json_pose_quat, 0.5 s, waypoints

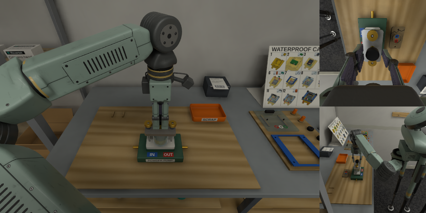R 587 -2 1033, 1 0 -100, 100 0 1, 46. Base. Head 0 39. Camera 242 0 1357, 78 0 -63, 0 -100 0
{"arm": {"position": [0.587, -0.002, 1.033], "rotation": [0.004, 0.708, 0.706, 0.001], "gripper": 0.046}, "base": [0.000, 0.000, 0.000], "head": [-0.001, 0.681]}

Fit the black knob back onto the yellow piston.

{"arm": {"position": [0.587, -0.024, 1.069], "rotation": [0.001, 0.567, 0.824, -0.002], "gripper": 0.033}}
